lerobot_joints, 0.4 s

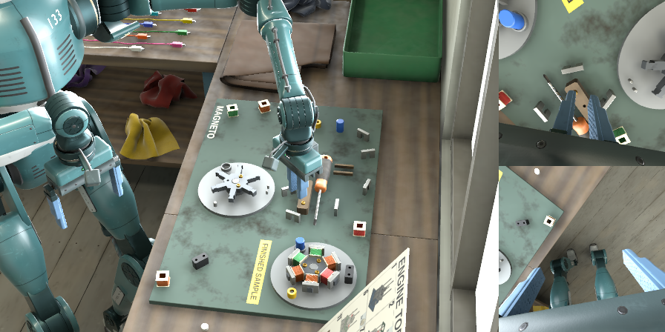R joints 101 31 -93 108 -80 90 -103, 408 -84 256, 0 0 -100, 0 -100 0, 110. L joints 89 54 -113 84 91 -67 -65, 496 347 71, 0 1 -100, -100 10 0, 19. Torso joints 393. Base. Camera 1441 -524 1301, -58 46 -67, 65 76 -5
{"right_j1.pos": 101.2, "right_j2.pos": 31.0, "right_j3.pos": -92.7, "right_j4.pos": 108.2, "right_j5.pos": -79.9, "right_j6.pos": 90.0, "right_j7.pos": -103.1, "right_grip.pos": 100, "left_j1.pos": 89.2, "left_j2.pos": 53.7, "left_j3.pos": -112.8, "left_j4.pos": 84.4, "left_j5.pos": 91.5, "left_j6.pos": -66.6, "left_j7.pos": -64.9, "left_grip.pos": 17, "t1.pos": 392.9, "forward.pos": 0.0, "left.pos": 0.0, "turn_left.pos": 0.0}

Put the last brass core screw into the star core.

{"right_j1.pos": 101.2, "right_j2.pos": 31.0, "right_j3.pos": -92.6, "right_j4.pos": 108.1, "right_j5.pos": -79.9, "right_j6.pos": 90.0, "right_j7.pos": -103.1, "right_grip.pos": 100, "left_j1.pos": 87.3, "left_j2.pos": 52.2, "left_j3.pos": -111.8, "left_j4.pos": 80.5, "left_j5.pos": 92.0, "left_j6.pos": -66.2, "left_j7.pos": -52.8, "left_grip.pos": 17, "t1.pos": 392.9, "forward.pos": 0.0, "left.pos": -0.1, "turn_left.pos": 0.0}
